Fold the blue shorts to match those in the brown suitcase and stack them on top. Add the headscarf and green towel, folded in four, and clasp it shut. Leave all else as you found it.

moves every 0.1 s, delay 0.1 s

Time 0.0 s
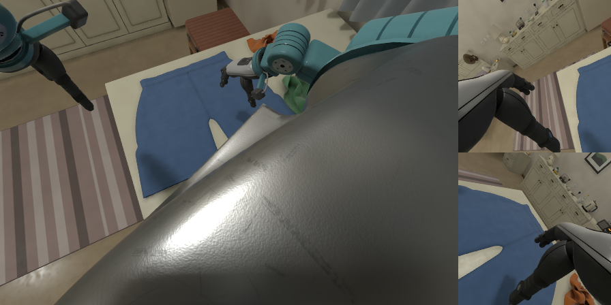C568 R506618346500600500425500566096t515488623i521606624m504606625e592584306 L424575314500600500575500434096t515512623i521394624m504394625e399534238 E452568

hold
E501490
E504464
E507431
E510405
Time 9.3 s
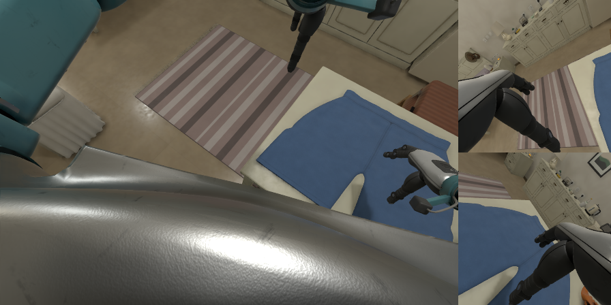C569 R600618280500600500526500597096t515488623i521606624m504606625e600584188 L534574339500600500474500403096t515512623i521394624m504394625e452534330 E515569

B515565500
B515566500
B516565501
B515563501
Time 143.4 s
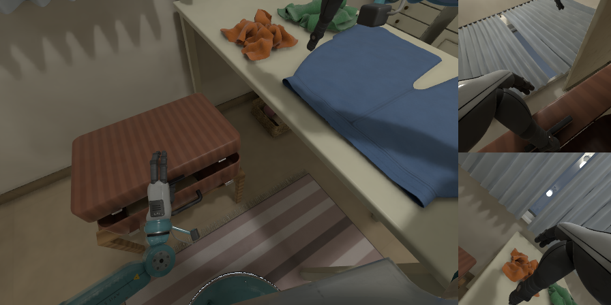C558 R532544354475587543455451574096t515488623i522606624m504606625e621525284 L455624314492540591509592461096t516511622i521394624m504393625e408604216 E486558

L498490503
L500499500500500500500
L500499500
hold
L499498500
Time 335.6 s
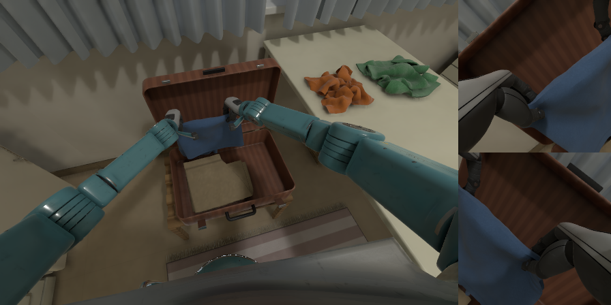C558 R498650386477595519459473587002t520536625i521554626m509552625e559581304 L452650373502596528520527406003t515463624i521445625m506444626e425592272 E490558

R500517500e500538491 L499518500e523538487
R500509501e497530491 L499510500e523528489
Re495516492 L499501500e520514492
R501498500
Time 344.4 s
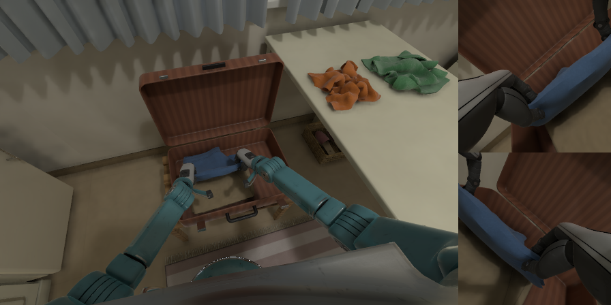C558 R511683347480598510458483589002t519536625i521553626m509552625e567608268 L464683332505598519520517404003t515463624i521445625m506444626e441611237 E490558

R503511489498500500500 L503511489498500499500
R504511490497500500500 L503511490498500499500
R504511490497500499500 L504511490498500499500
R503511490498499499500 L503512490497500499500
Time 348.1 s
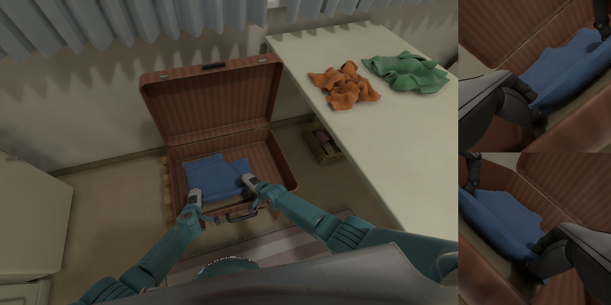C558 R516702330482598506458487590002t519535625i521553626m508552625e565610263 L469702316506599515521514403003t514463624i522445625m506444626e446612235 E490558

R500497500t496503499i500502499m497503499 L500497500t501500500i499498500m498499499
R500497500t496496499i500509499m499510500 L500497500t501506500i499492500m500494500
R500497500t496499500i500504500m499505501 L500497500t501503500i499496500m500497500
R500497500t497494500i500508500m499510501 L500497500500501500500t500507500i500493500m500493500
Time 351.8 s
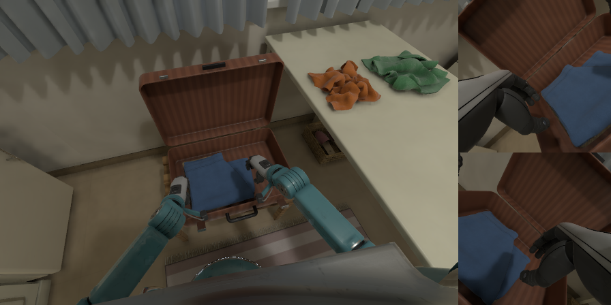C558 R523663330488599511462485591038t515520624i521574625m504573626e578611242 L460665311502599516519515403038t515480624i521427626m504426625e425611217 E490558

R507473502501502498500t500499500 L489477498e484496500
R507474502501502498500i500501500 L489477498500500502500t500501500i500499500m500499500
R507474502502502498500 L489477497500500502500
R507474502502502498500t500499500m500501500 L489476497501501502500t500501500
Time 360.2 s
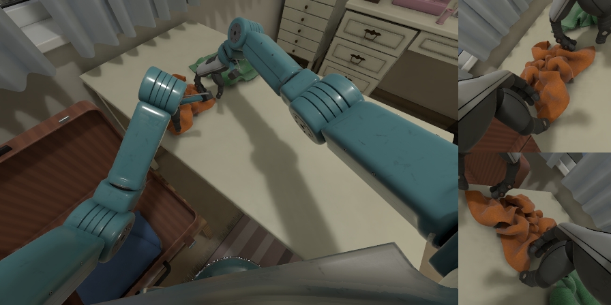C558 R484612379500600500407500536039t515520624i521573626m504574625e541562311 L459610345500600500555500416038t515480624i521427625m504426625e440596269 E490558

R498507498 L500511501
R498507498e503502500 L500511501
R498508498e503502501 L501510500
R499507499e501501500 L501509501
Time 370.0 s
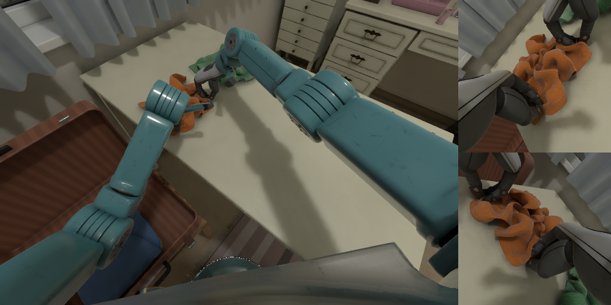C558 R482617378501600500406501535000t515544622i521556624m505554623e538561311 L459617346500600501555500416000t515456622i522446624m503447623e439598267 E490558

hold
hold
R503492498501502502500t505532482 L502494499500501501500
R506482496501504504500 L503483498502502503500
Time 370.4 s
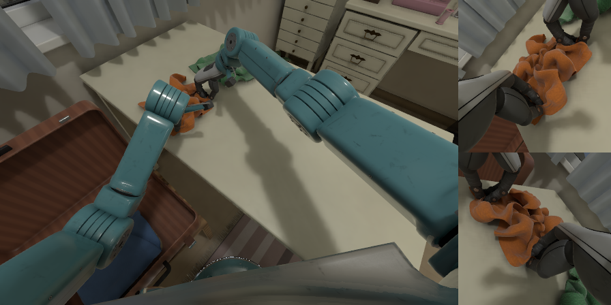C558 R482617379501600500406501535000t515543622i521555624m504553622e538561311 L459617346500600501555500416000t515456622i522446624m503447623e439598267 E490558

R510475494502505506500 L503474498505503503500i497522489m501509496
R512472492503506506500i499476488m501492496 L501472497505505503500
R515474491504507506500 L499474497506506503500
R518476490504508505500 L499476497506507502500t506469483
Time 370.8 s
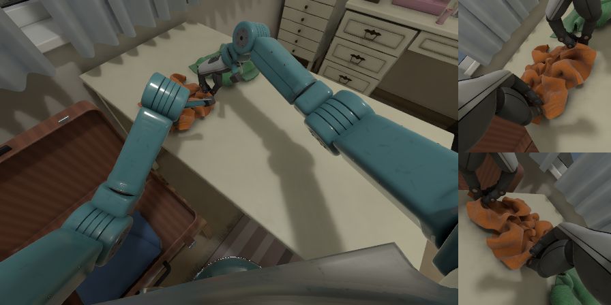C558 R485608376494600503409493542000t515544622i521556625m504553623e552571309 L459608345497600506551507414000t514456622i521446624m503448623e438597268 E490558

R520477489504508505500 L498477497506507502500i498523489
R520477489505508505500 L497477498507507502500t506469482
R520477489505508506500 L497478498507508502500t506468482i498523488m502509495
R519477489504508506500 L497478497506508502500m502510495
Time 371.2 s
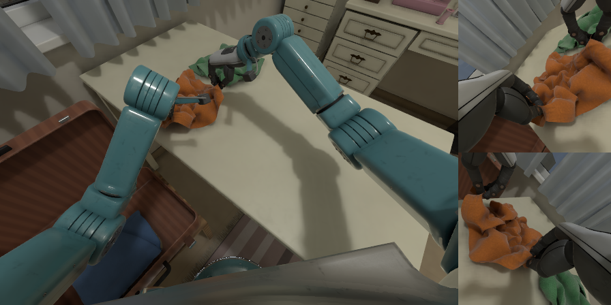C558 R495596371486598513417482553000t515544622i520556625m505553623e568579304 L458596344494598518540518410000t514456622i521446625m503447623e433597268 E490558

R520477490504509505500 L497477497506507502500i498523488e487497502
R520478490504509505500 L497477498507507501500e483494503
R520478489505509505500 L497477498507508501500t506468481e478492504
R520477489505508505500 L497477497507508502500e475489505
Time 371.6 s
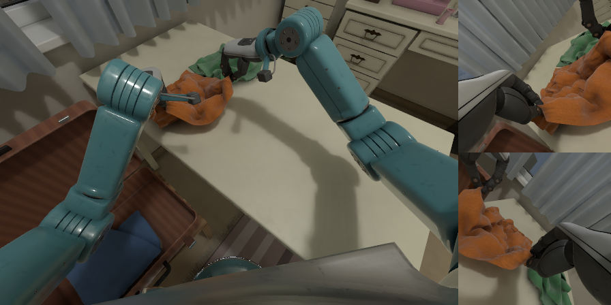C558 R503586367481596521427471562000t515544622i520556625m505553623e577582300 L457586344495596528529528408000t514455622i521446625m505447624e426594269 E490558

R519478489504508505500 L497478497507507502500e478490504
R519478490504509505500 L497478498506507502500
R520478490504509505500 L497478498506508502500
R520477489505509505500 L496477497507508501500
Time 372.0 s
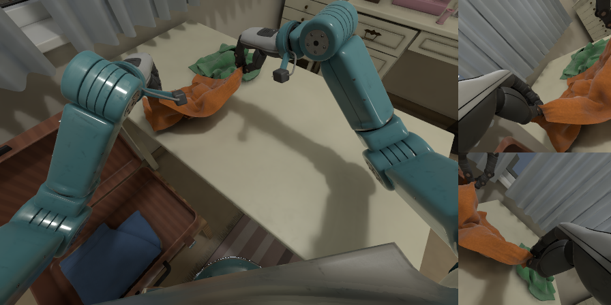C558 R511576363477592531438462568000t515544622i520556625m505553623e584584296 L456577343495593537518538409000t514455622i521446625m505447624e419591270 E490558

R519477489505508505500 L496478497507507501500
R519478489504508505500m500492496 L497478498507507502500
R520478490504509505500 L497477498506508502500
R520478490505509505500 L497477498506508502500
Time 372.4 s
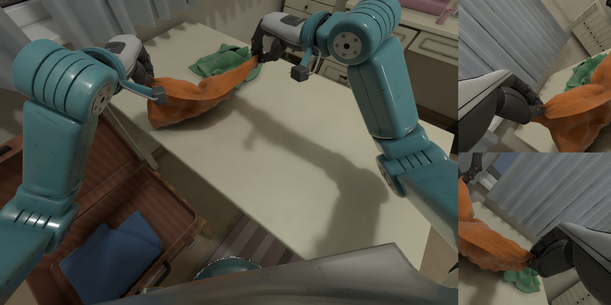C558 R519567359474588539448453572000t515544622i520556625m505553623e588585293 L455568342498589546508546412000t514456623i521446625m505447624e416589270 E490558

R514483492504506503500 L497484498505505501500
R507493496501503501500 L499493499
L499499500501501500500
hold
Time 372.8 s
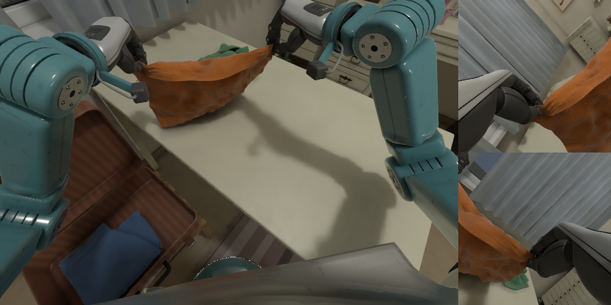C558 R525560356474585546458447574000t515544622i520556625m504553623e591585292 L454561342500585552500552415000t514456623i521446625m505447624e413587271 E490558

L500501500
hold
hold
L500500500
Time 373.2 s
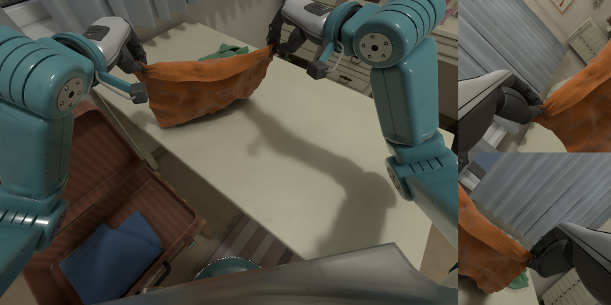C558 R525560356474585545458448574000t515544622i520556625m504553623e591585292 L454561342500585552500552415000t514456623i521446625m505447624e413587270 E490558

hold
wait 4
R500499500 L500499500
R500494500e501494499 L500495500e503496499
R500487499e502486497 L500487499e507491497
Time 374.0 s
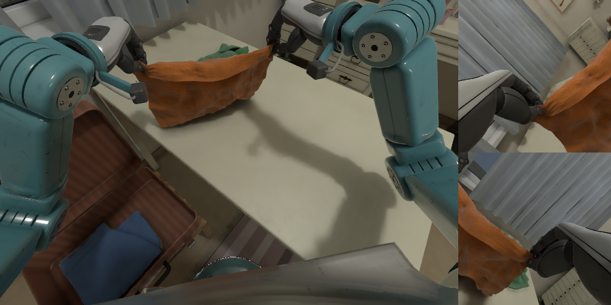C558 R525560356474585545457448574000t515544622i520556625m504553623e591584292 L454561342500585552500552415000t514456623i521446625m505447624e413587270 E490558

R500479499501500500500e502478496 L500480498e509484495
R500475499e501474497 L501475498e510480496
R500473499e500473498 L500472500e510478497
R500476500e500475497 L500476500e508479495
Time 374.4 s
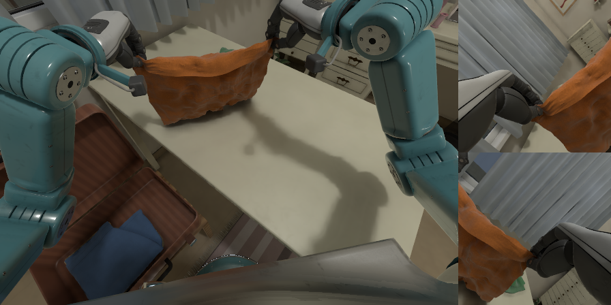C558 R524559359474585546457447573000t515544622i520556625m504553623e591583294 L453559344500585552500552415000t514456623i521446625m505447624e416588272 E490558

R500477500e500476496 L500478500e506479494
R500479500e501477495 L500480500e505480493
R500480500e501477495 L500479501e505480494
R500480501e500478495 L500480501e505480494
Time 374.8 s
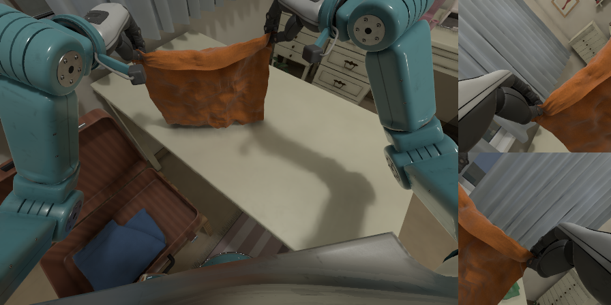C558 R523558363474585546457447573000t515544622i520556625m504553623e591581296 L453559348500585552500552415000t514456623i521446625m505447624e418588274 E490558

R500480501e500477496 L500480500e505480494
R500481501e500478495 L500481500e506481494
R500484500e501479494 L500483501e506483493
R500489501e501483493 L500489501e506486491
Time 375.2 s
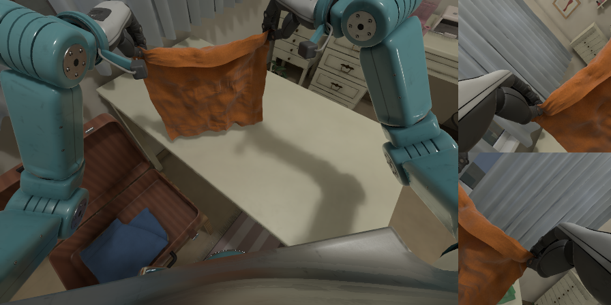C558 R523559367474585546457447573000t515544622i520556625m504553623e590580298 L452559352500585552500552415000t514456623i521446625m505447624e421588275 E490558

R500496501 L500496501e505494494
Le503500498
hold
hold
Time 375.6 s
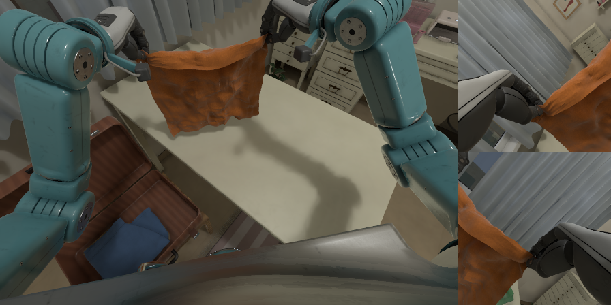C558 R522561368474585546457447574000t515544622i520556625m504553623e590582298 L452562354500585552500552415000t514456623i521446625m505447624e422591275 E490558

hold
hold
hold
R500500500499500500500
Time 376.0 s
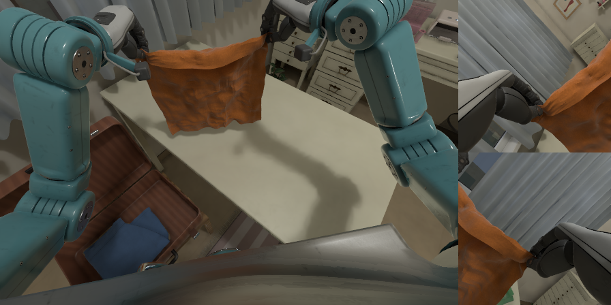C558 R522561368474585546457447573000t515544622i520556625m504553623e590581298 L452562354500585552500552415000t514456623i521446625m505447624e422590275 E490558

hold
hold
R499498495501501501500 L496498495501501500500e490499497
R498496490502503501500 L493496489502502500500e485500493
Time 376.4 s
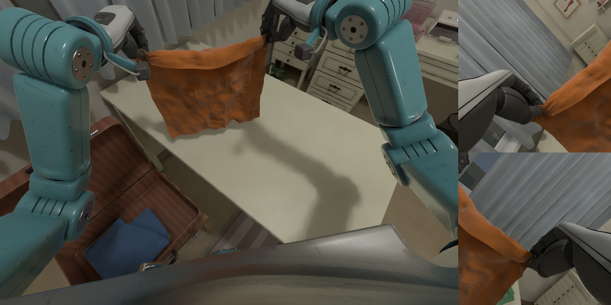C558 R522561368474585545457448574000t515544622i520556625m504553623e590581298 L452561354500585552500552415000t514456623i521446625m505447624e422590275 E490558

R497495486503503501500 L492495487503503500500
R498494486503503502500 L493495487503503500500
R499495488502503502500 L493495488503503500500
R498496488502502501500 L493495488503502500500
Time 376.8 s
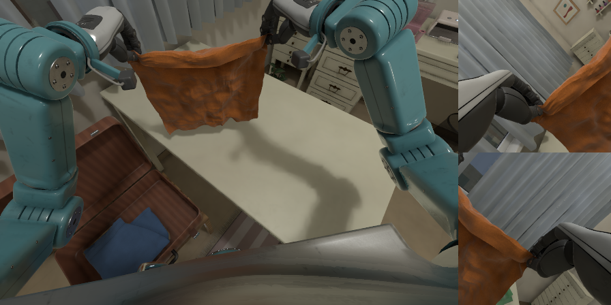C558 R522559363474583550462444574000t515544622i520556625m504553623e589584296 L448560348502583556496556417000t514456623i521447625m505447624e415592270 E490558

R497496487502502501500 L492496488503502500500
R497495487503503501500 L493496488502503500500
R497495487503503501500 L493495488502503500500
R497496487502503501500 L493495488503503500500
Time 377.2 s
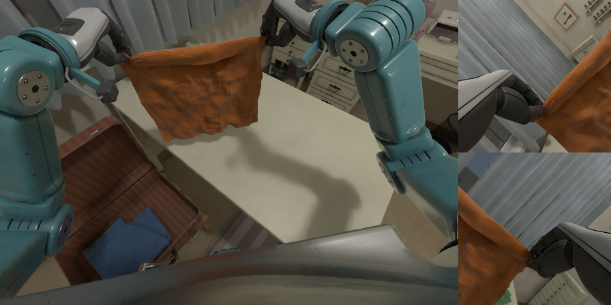C558 R521557358475581553465441573000t515545622i520556625m504553623e589585296 L446558344504581559494559419000t514456623i521447625m505447624e412593267 E490558

R498496488502503501500 L492495488503502499500
R498495488502502501500 L492495488503502499500
R498496487502502501500 L492495488503503500500
R498496488502503501500 L493495488503503500500
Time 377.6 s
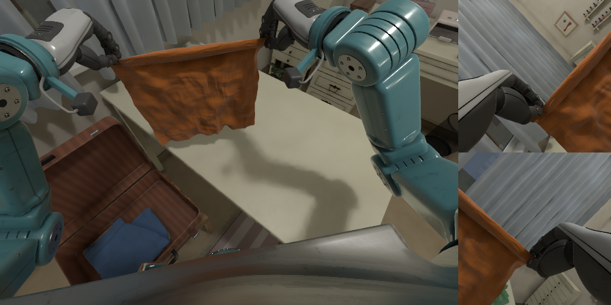C558 R519555353475578557469438572000t515545622i521556625m504553623e587586295 L443556339507578562491562422000t514456623i521447625m505447624e409594263 E490558

R500497493 L495497492
L497499498
hold
hold
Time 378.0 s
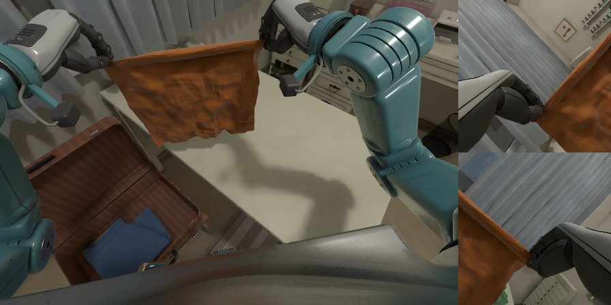C558 R519554349476577559471436572000t515545622i521556625m504553623e585587295 L441554336509576564489564424000t514456623i521446625m505447624e406595260 E490558

L498500500
hold
hold
hold
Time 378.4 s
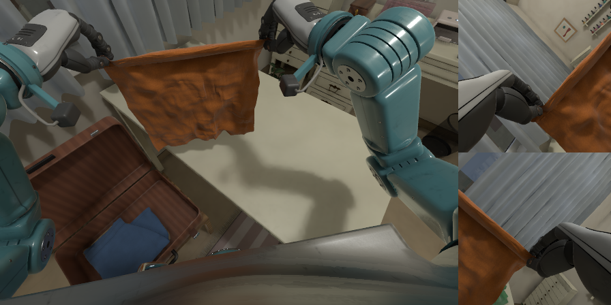C558 R519554349476577559471436572000t515545622i521556625m504553623e585587295 L441554336509576564489564424000t514456623i521446625m505447624e406595260 E490558

hold
hold
hold
hold
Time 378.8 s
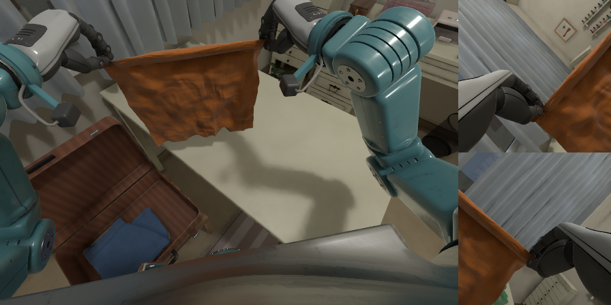C558 R519554349476577559471436572000t515545622i521556625m504553623e585587295 L441554336509577564489564424000t514456623i521446625m505447624e406595260 E490558

hold
hold
hold
hold
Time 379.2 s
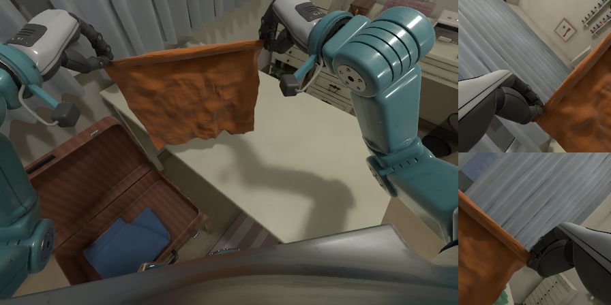C558 R519554349476577559471436572000t515545622i521556625m504553623e585587295 L441554336509577564489564424000t514456623i521446625m505447624e406595260 E490558

R500500501 L500500501
R499500501 L501500501
R499499501
hold
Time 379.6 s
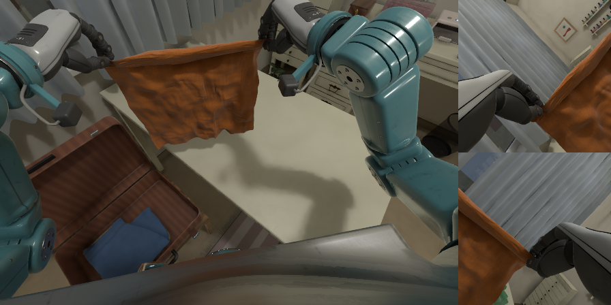C558 R518554349476577559472436572000t515545622i521556625m504553623e585587296 L442554336509577564489564424000t514456623i521447625m505447624e407594261 E490558

hold
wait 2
B499499500
B493495502
B485490504
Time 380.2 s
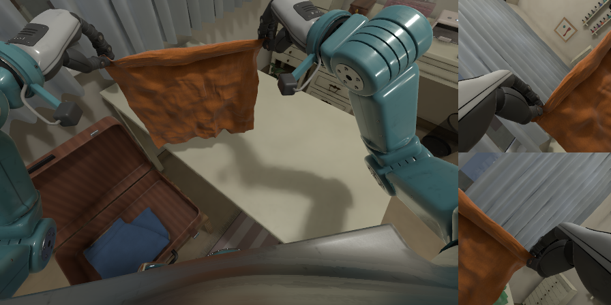C558 R518554349476577559471437572000t515545622i521556625m504553623e585587295 L442554336509577564490564424000t514456623i521447625m505447624e408594260 E490558

B477484506
B469478508
B463473510
B457469511
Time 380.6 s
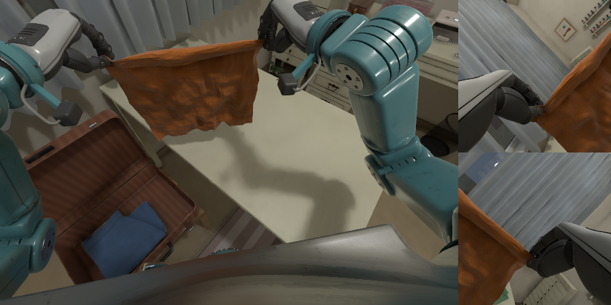C558 R518554349476577559471437572000t515545622i521556625m504553623e587587294 L442554336509577564490564424000t514456623i521447625m505447624e409594258 E490558

B453466512
B449463513
R501500499 B447462514
B447461514
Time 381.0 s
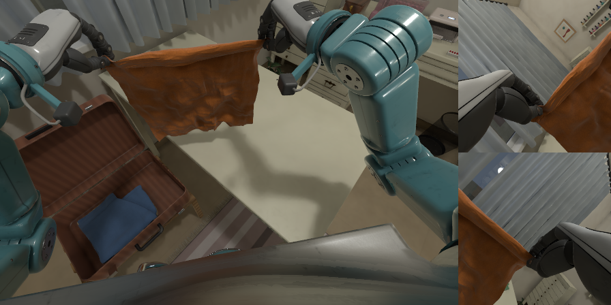C558 R518554349476577559471436572000t515545622i521556625m504553623e585587296 L442554336509577564490564424000t514456623i521447625m505447624e407594261 E490558

B447461514
B448463513
B451465512
B455467512
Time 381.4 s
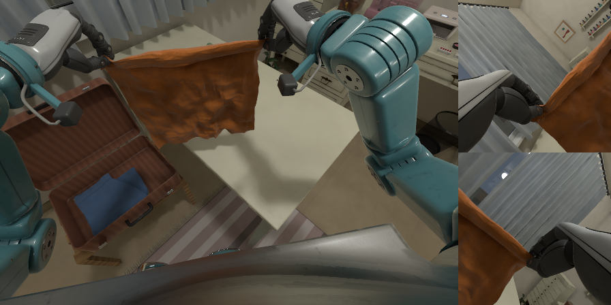C558 R518554349476577559472436572000t515545622i521556625m504553623e586587294 L442554336509577564489564424000t514456623i521446625m505447624e409594258 E490558

B460471511
B466476509
B473481507
B480486505
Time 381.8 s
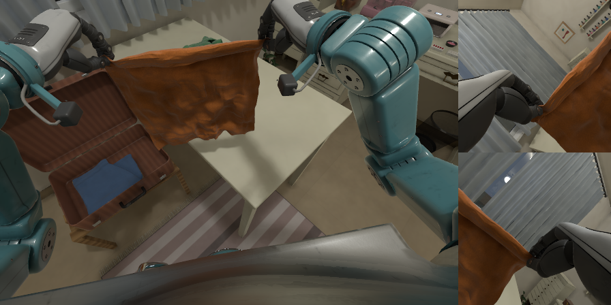C558 R518554349476577559472436572000t515545622i521556625m504553623e584587296 L442554336509577564489564424000t514456623i521446625m505447624e406595261 E490558

B488491503
B495496502
B496494505
B491485512
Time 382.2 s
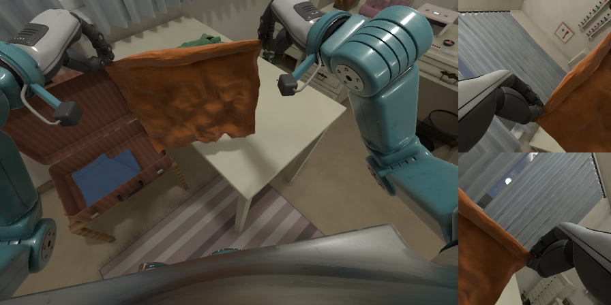C558 R518554349476577559472436572000t515545622i521556625m504553623e584587296 L442554336509577564489564424000t514456623i521446625m505447624e406595261 E490558

B483474521
R504499498501500501500 B477465528
B472457534
B469451538
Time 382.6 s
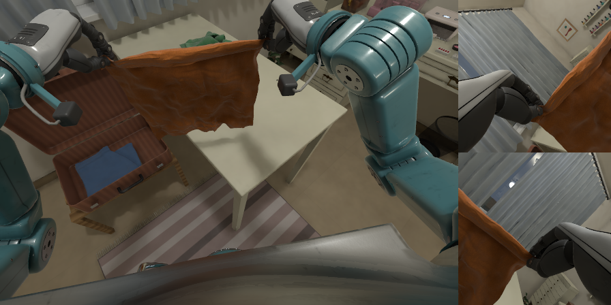C558 R518554349476577559472436572000t515545622i521556625m504553623e585587296 L442554336509577564489564424000t514456623i521446625m505447624e407594261 E490558

B468447541
B467446543
B467447543
B469450540
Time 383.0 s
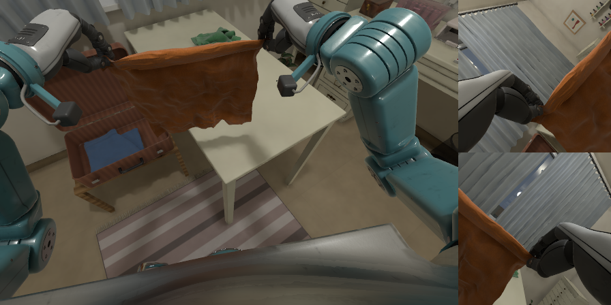C558 R518554349476577559472436571000t515545622i521556625m504553623e584587296 L442554336509576564489564424000t515456623i521445625m505447624e407595261 E490558

B472455536
B476461531
B481469525
B487479517
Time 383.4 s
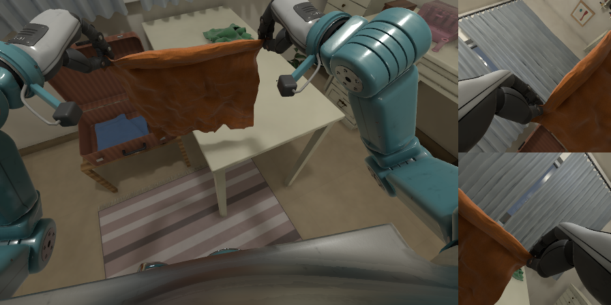C558 R518554349476577560472436571000t515545622i521556625m504553623e585587296 L442554336509576564489564424000t515456623i521446625m505447623e408595259 E490558

B493490509
B498495504
B499489505
B498476510
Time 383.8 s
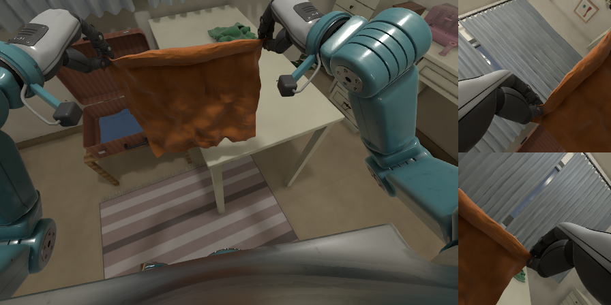C558 R518554349476577559472436571000t515545622i521556625m504553623e585587296 L442554336509577564490564424000t515456623i521446625m505447623e407594261 E490558

B496463516
B495452522
B495445525
B494440527
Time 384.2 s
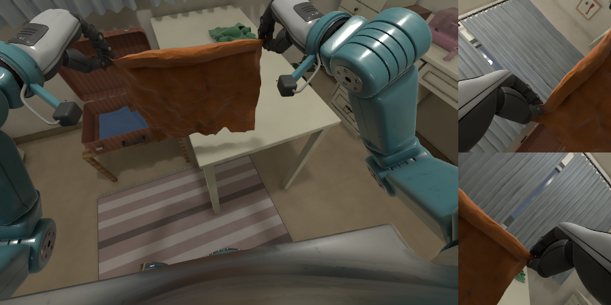C558 R518554349476577560472436571000t514545622i521556625m504553623e587587297 L442554336509577564489564424000t515456623i521446625m505447623e410594260 E490558

B494438528
B494439528
B495443526
B496450523
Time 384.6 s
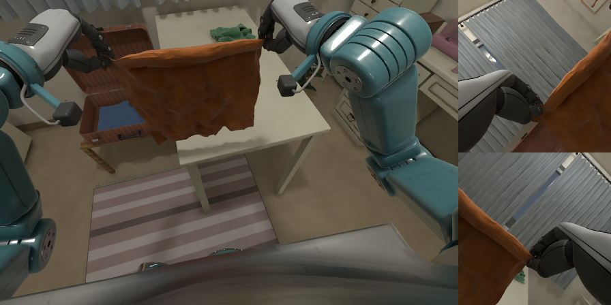C558 R518554349476577559472436571000t514545622i521556625m504553623e587587297 L442554336509577564489564424000t515456623i521445625m505448623e409594260 E490558

B496459519
R499500500 B497469514
B498481509
hold
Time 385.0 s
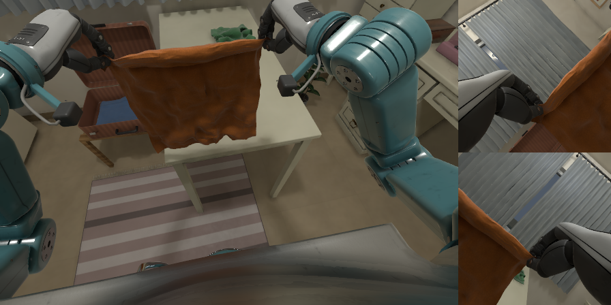C558 R518554349476577559472436571000t514545622i521556625m504553623e585587296 L442554336509577564489564424000t515456623i521445625m505448623e407594261 E490558

hold
L498501499500500500500
L500500500
hold
